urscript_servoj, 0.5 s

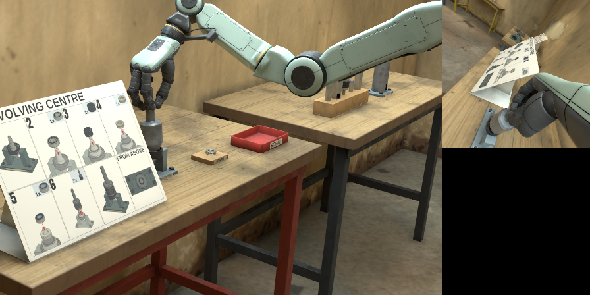R joints 3 52 66 34 -99 -55, 779 90 1014, 0 0 -100, 45 90 0, 9, tips 22 45 145, 29 67 147, 8 80 149, -13 51 67. Torso joints 626. Camera 74 1704 1500, 29 -90 -32, -94 -33 7
servoj([0.0436, 0.9015, 1.1538, 0.5910, -1.7275, -0.9583])
rq_move(235)
set_thumb([0.022, 0.045, 0.145])
set_index([0.029, 0.067, 0.147])
set_middle([0.008, 0.080, 0.149])
set_ring([-0.013, 0.051, 0.067])
set_torso([0.626])

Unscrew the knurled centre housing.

servoj([0.0341, 0.8241, 1.2533, 0.5254, -1.6598, -0.8082])
rq_move(138)
set_thumb([0.020, 0.020, 0.148])
set_index([0.030, 0.097, 0.149])
set_middle([0.008, 0.095, 0.150])
set_ring([-0.013, 0.048, 0.076])
